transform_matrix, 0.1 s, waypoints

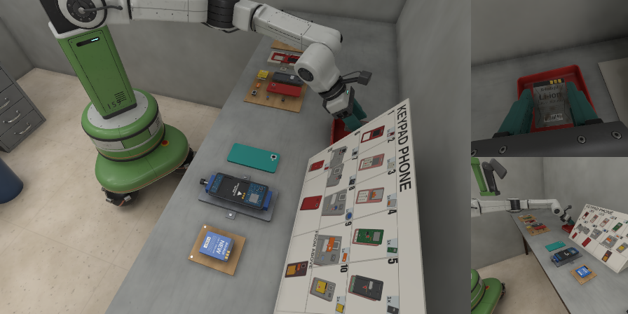R 933 487 80, 60 41 -69, 57 -82 0, 51. Base. Camera 1178 -112 618, -52 35 -78, 59 81 -2
matrix: 0.565 0.568 0.599 0.933 0.390 -0.823 0.413 0.487 0.727 0.001 -0.687 0.080; gripper: 0.051
base: 0.000 0.000 0.000

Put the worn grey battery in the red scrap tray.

matrix: 0.565 0.568 0.598 0.944 0.391 -0.823 0.412 0.492 0.726 0.001 -0.687 0.033; gripper: 0.041
